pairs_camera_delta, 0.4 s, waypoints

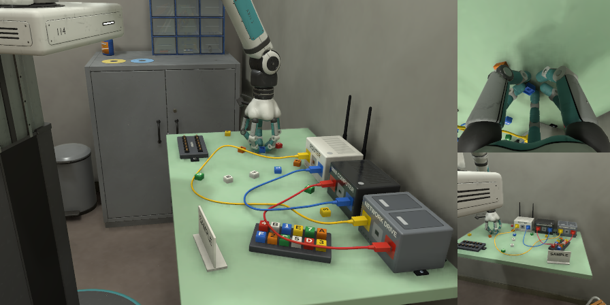R 99 -21 1232, -1 94 35, 97 9 -21, 27, tips 0 -21 145, 19 -6 144, 12 16 144, -11 20 145, -21 -10 145. Base. Camera 472, 1 -92 -39

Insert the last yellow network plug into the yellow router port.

position x=-2 y=-10 z=-6 rotation rx=+10.7 ry=-0.7 rz=+0.9 grip=-4 thumb thumb_x=+0 thumb_y=+0 thumb_z=+0 index index_x=-1 index_y=+0 index_z=+0 middle middle_x=+0 middle_y=-1 middle_z=+0 ring ring_x=+1 ring_y=-5 ring_z=-2 little little_x=+2 little_y=+4 little_z=-1 | base forward=+0 left=+0 turn_left=+0.0
